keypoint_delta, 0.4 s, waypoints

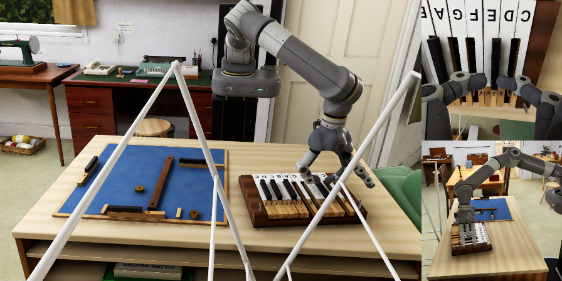R 332 499 825, 0 100 0, 100 0 7, 13, tips 0 -19 158, 30 125 157, 0 17 160, -30 124 157. Base. Camera 570, 1 42 91, 100 -3 0

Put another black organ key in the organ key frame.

R355485492496498504482500476t500500500i500500500m500499499r500500500 B500500500
